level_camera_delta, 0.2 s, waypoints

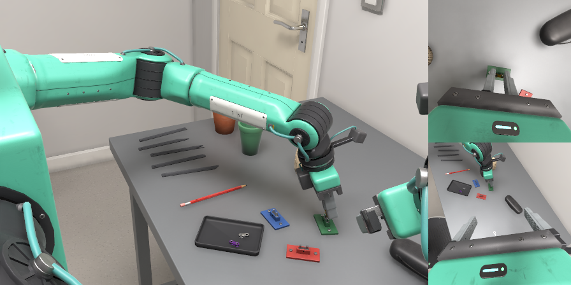R 238 324 429, 16 66 74, 94 -34 10, 110. L 247 578 758, 32 95 3, 8 0 -100, 20. Camera 623, 0 49 87, 100 -1 0

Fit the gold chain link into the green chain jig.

R500500500500500500500 L499503500500500500480
